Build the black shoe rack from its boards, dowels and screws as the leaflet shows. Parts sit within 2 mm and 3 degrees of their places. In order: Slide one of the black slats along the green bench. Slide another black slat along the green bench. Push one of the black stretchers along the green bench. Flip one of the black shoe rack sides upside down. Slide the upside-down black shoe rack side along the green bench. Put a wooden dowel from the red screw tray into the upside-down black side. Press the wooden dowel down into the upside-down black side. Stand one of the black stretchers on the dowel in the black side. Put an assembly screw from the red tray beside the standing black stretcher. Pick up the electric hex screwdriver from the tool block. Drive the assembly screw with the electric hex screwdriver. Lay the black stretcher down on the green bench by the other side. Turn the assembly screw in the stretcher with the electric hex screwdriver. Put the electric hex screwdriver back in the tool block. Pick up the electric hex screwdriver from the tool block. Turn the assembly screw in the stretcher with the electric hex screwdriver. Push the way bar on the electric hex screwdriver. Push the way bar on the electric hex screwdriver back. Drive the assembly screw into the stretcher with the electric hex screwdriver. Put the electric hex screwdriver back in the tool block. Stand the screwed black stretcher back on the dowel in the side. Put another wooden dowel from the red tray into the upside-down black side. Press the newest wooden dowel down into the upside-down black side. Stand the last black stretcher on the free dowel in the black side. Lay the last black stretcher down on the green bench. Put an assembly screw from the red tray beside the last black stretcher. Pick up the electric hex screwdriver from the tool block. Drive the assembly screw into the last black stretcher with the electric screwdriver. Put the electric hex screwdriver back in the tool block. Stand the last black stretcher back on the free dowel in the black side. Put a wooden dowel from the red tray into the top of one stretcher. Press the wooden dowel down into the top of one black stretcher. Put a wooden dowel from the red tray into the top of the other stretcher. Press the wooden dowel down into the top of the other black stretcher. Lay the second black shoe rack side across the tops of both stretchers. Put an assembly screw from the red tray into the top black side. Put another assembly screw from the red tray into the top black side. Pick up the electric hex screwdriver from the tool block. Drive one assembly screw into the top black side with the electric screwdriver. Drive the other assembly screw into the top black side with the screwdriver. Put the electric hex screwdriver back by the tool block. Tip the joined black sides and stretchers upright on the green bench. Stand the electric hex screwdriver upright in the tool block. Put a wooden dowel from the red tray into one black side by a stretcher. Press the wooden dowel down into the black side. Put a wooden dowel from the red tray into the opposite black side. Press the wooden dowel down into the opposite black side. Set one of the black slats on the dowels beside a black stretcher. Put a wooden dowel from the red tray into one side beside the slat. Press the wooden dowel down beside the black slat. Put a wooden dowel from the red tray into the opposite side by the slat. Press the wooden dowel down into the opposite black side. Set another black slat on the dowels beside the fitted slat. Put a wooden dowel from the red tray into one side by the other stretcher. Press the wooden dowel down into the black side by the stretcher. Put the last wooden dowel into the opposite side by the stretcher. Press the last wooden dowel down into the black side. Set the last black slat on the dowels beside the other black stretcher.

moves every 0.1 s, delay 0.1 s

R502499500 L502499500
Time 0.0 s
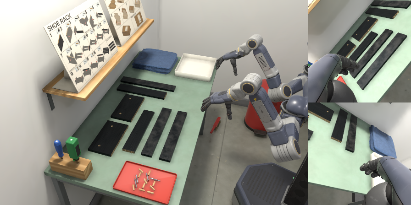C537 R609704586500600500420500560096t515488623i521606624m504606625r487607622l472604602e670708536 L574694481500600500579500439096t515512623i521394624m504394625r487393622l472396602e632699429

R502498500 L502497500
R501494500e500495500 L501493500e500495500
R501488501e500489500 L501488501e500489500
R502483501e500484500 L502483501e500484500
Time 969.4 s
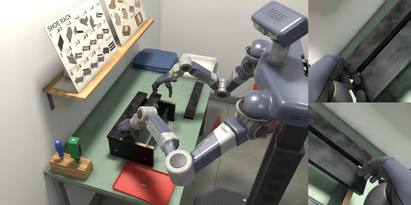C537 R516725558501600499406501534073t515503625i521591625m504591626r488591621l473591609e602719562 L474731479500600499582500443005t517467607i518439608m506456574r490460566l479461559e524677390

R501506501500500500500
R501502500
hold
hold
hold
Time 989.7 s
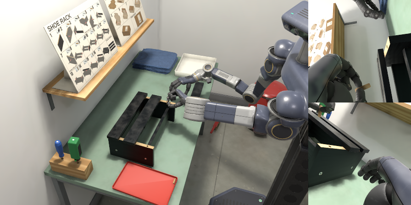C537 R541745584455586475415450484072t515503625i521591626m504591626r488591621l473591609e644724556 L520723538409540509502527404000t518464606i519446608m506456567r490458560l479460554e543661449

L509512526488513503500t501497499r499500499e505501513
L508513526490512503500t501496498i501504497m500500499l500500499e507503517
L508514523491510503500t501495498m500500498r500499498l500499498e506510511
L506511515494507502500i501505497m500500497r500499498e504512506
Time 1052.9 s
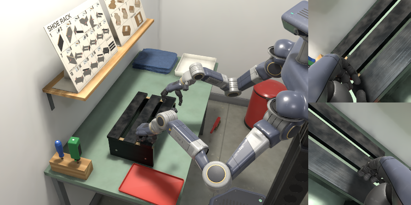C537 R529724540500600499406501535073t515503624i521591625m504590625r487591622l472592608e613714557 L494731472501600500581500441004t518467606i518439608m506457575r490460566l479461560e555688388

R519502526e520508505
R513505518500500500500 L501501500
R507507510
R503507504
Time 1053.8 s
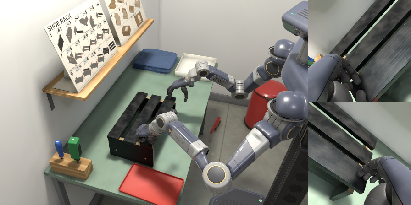C537 R536727551500600500406500535073t515503624i521591625m504590625r487591622l472592608e625719558 L494732472500600500581500442004t518467606i518439608m506457575r490460566l479461560e555688389

R501502500 L501502500
R501505500 L501505500
R502507500 L501506500
R502507500 L502508500
R501509500m500500501 L502510500
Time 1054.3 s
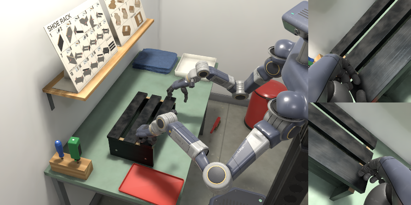C537 R536728551499600500406499535073t515503624i521591625m504590625r487591622l472592608e626720558 L494733472500600501581501442004t518467606i518440607m506457575r490460566l479461560e556689389

R501511500 L501512500
R501513500i501499500 L501514500
R501514500 L502515500t500500501
R501516500 L502517500t499501502i499499503
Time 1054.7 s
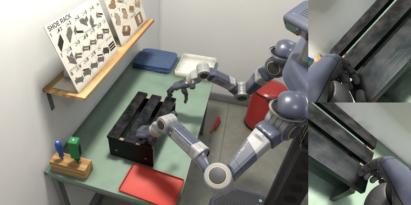C537 R536730551497600501406497535073t515503624i521591625m504590624r487591622l472592608e627721556 L494734472499600502581502442004t518467605i518440606m506457575r490460566l479461560e556690389

R500517500 L501519500t500500502i500499502
R500519500m500500502 L501521500t500496500i500503500m500500498r500500499l500500498
R500521500 L501522500t501492498i501507498m500500497r500500497l501500497
R500522500 L501523500t501489496i502510496m500500497
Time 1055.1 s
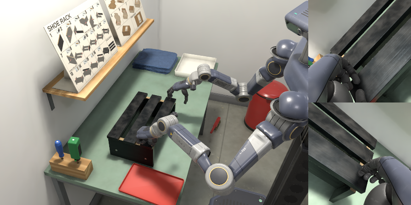C537 R537731551495600502406495535073t515503624i521591625m504591624r487591622l472592608e628722555 L494735472498600502581503442003t518466604i518439606m506456574r490460566l479461560e557691389

R500523500m499500503 L501523500m500500497r500500497l501499497
R500524500 L501522500t501496500i500504501m500500497r500500497
R500525500 L501523500t501500502i500501503m500500497l500500498
R500525500 L500524500t500503503i499499504m500500497r500500497l500500498
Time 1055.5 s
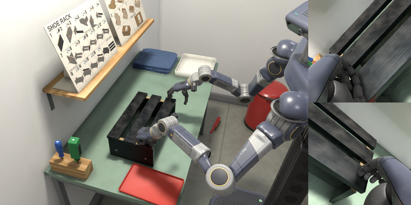C537 R537732551493600503406493535073t515503624i521591625m504590624r487591622l472592608e630723554 L494737472498600502581503442000t518458601i520446602m506456570r490460562l479460556e557692390

R499526501 L500525500t500504504i499498505m500500497l500500498
R499526501m499500504 L501525500t500505504i499496505m500500497r500499497l500499498
R500527500 L501526500
Lt500506505i498495506r499498500
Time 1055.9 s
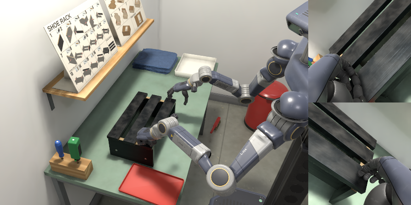C537 R536732551492600503406491534072t515503624i521590625m504590624r487591622l472592608e630723554 L494737472497600503581504442000t518458601i520446602m506456566r490460559l479460553e557693390

R500527500m499501504 L501526500t500507505m500500501r500499502l500500501
R499528501 L501527500i498494506m500500503r500500503l500500502
Lm500500504l500501503
R500528500m499501505 Lr500501502
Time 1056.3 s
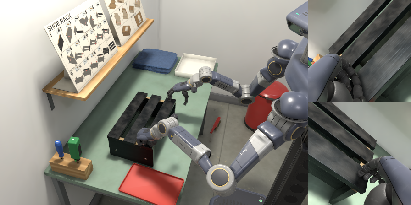C537 R536732551491600504407491534072t515503624i521590625m504590624r487591622l472592608e631723553 L494737472497600503581504442000t518459600i520446601m506457567r490459560l478460554e557693390

Ri500499501m499502505 Lm500500503r500500502l501501502
Lr500500502
Lt500507506m500500502l501500501
R499527501t500497500i501503500m499506504r500503500l500503499 L501525500t500508506i498493506r500500501l500500501
R499519501t500492501i501510500m498513504r500509500l500507497 L501517500t500511507i498490506m500500501r500500501l500500501
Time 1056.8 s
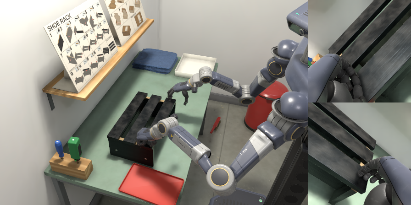C537 R537732551491600504407490534072t515503624i521590626m504590625r487591622l472592608e631723553 L494737472498600503581504442000t517459601i520446602m507457571r490459563l479461557e557693390

R499508501i501512499m498515503 L500506500t498518508i497483506m500500502r500500502l500500502
R500492504t500495500i500507499m498516503 L500490498t498520506i496479506m500500502
R504477508i499501500m499517501 L502474493t498520504i497481504m500500502r500500502l500500502e498485491
R513464511i499499500m501503498 L506463484t499513500e501482484
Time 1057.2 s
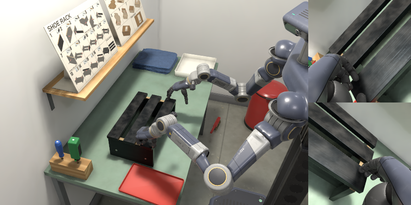C537 R536730552498600501406498535093t515495625i522601625m502604628r487600622l472599605e628722556 L494734471501600500581500442018t516475607i517428608m507457573r490459565l479461559e557692389

R523461513m502495498 L512461474t500506500i500497500e506484480
R525465514i500499500m501493498 L514466473t501501500e508488481
R520472513 L510473478i500501500e506489485
R513482511 L505482485
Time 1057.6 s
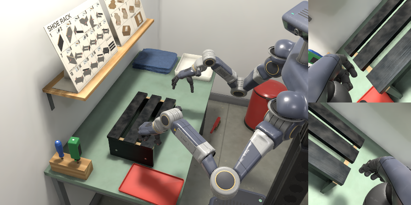C537 R545714558499600500406499535091t515494624i521600625m504600626r487600622l472599605e625717562 L498719461500600501581501442029t516484607i516422608m507457574r490459566l479461560e559685381

R507489508 L502489491
R504494504 L502495496
hold
hold
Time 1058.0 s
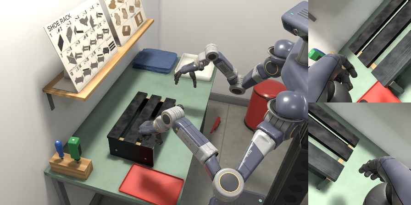C537 R548709560500600500406500535090t515494624i521600625m504600626r487600622l472599605e624714565 L499714458500600500581500442028t516483607i516423608m507457574r490459566l479461560e560683378

hold
hold
hold
R500502500
R500502499 L501501500
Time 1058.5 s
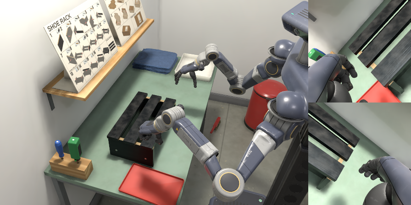C537 R548709560500600500406500535090t515494624i521600625m504600626r487600622l472599605e624714565 L499714458500600500581500442028t516483607i516423608m507457574r490459566l479461560e560682378

hold
hold
hold
hold
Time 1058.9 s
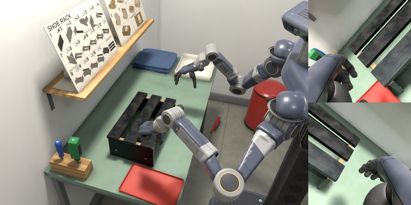C537 R547710560500600500406500535090t515494624i521600625m504600626r487600622l472599605e624715565 L499715458500600500581500442028t516483607i516423608m507457574r490459566l479461560e560683378

hold
hold
hold
hold
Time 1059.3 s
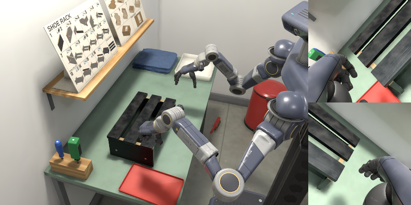C537 R547710560500600500406500535090t515494624i521600625m504600626r487600622l472599605e624715565 L499715458500600500581500442028t516483607i516423608m507457574r490459566l479461560e560683378

hold
hold
hold
hold
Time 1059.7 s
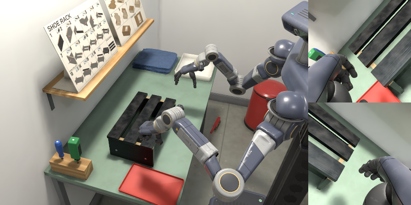C537 R547710560500600500406500535090t515494624i521600625m504600626r487600622l472599605e624715565 L499715458500600500581500442028t516483607i516423608m507457574r490459566l479461560e560683378

done
